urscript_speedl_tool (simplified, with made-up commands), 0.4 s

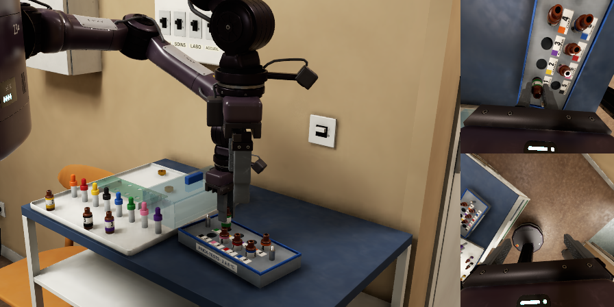R 17 265 699, 0 100 0, 5 0 -100, 110. L 2 547 1185, 0 100 0, -62 0 -78, 22. Base. Camera 620, 1 31 95, 100 -2 0

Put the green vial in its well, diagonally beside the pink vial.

right: speedl(in_tool([0.000, 0.000, 0.000, 0.00, 0.00, 0.00]), a=5)
right: rq_move(0)
left: speedl(in_tool([0.001, -0.003, 0.048, 0.00, 0.00, 0.00]), a=5)
left: rq_move(255)
set_base([0.000, 0.000, 0.000])
